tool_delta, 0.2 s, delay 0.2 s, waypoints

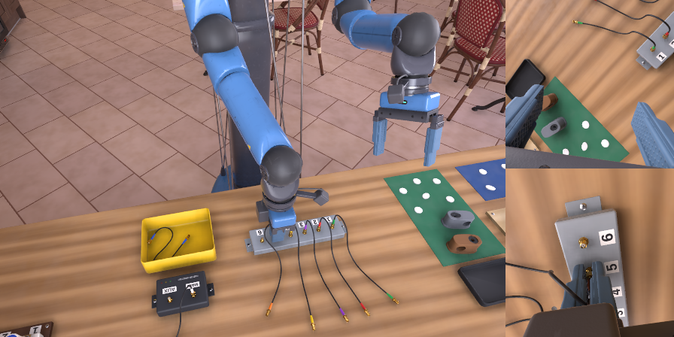R 50 651 428, 0 100 0, -21 0 98, 8. L 301 454 488, 5 90 -42, -65 35 67, 94. Camera 688, -1 71 70, 100 1 0

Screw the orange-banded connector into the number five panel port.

R499500500500500500497 L500500500499500500500
